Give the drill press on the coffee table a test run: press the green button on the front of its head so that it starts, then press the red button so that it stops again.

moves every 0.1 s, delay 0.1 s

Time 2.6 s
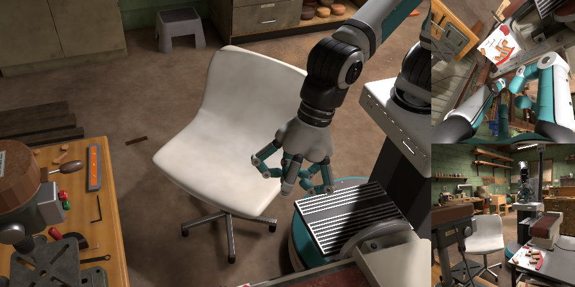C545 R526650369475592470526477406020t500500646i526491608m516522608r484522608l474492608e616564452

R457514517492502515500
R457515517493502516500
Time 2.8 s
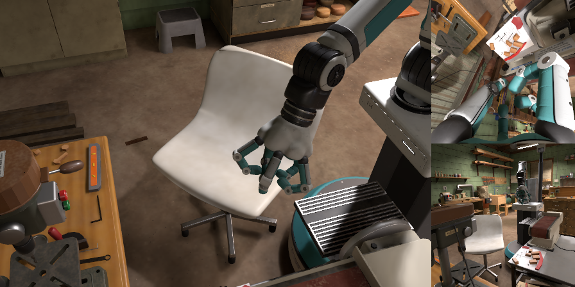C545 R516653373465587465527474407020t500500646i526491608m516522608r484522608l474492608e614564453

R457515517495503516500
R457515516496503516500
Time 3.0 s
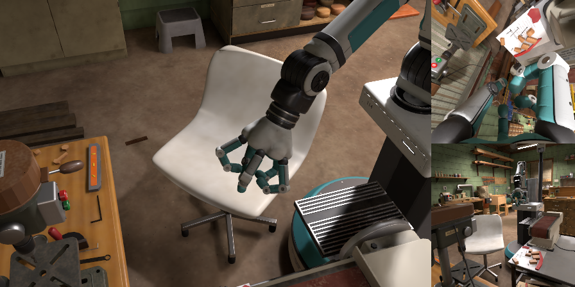C545 R506656376454580462528473408020t500500646i526491608m516522608r484522608l474492608e612565453

R456515515496503517500
R456516515497503517500
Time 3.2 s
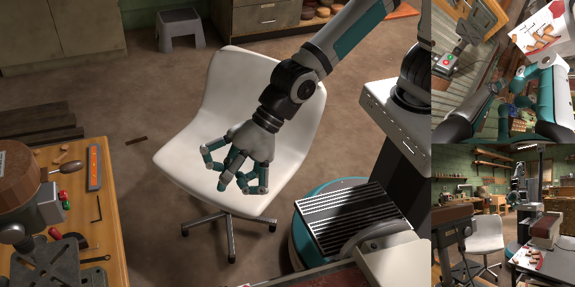C545 R493660380442571461530474408020t500500646i526491608m516522608r484522608l474492608e606567452

R456516514498503517500
R455515514499503518500
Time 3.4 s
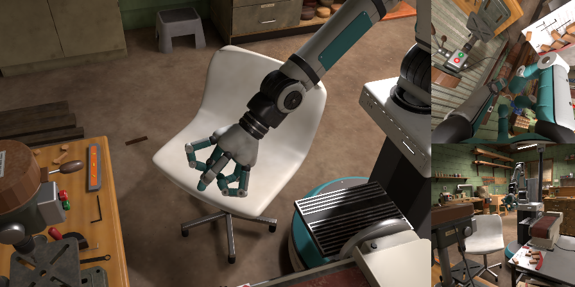C545 R486663382435565461531476408020t500500646i526491608m516522608r484522608l474492608e603568451

R455515513500503518500
R454515513501504518500
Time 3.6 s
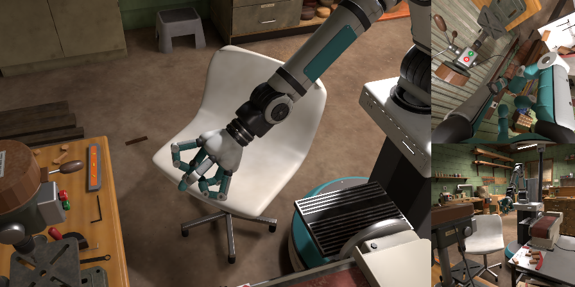C545 R475666385426556463532480407020t500500646i526491608m516522608r484522608l474492608e597572449

R454515510501504518500
R454515508501504517500
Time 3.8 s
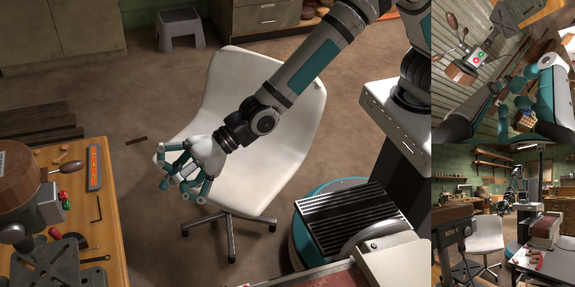C545 R462670388417544466531486406020t500500646i526491608m516522608r484522608l474492608e586580445

R454515505502504517500
R454514503503504517500
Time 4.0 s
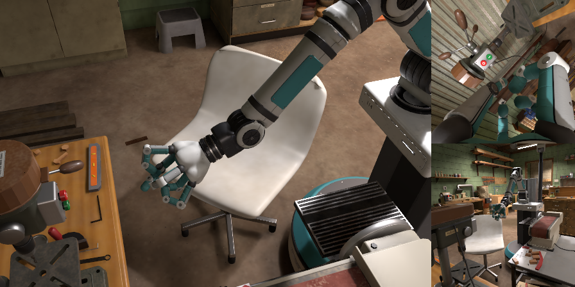C545 R451673389411534469530492405020t500500646i526491608m516522608r484522608l474492608e578587443

R460512500502503515500
R468509497502502513500
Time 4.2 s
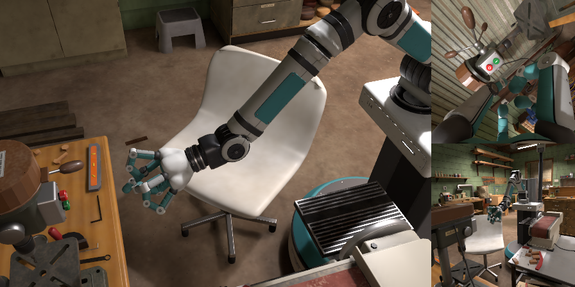C545 R444675390408526471529496404020t500500646i526491608m516522608r484522608l474492608e575592441

R481505496501501508500
R493501498
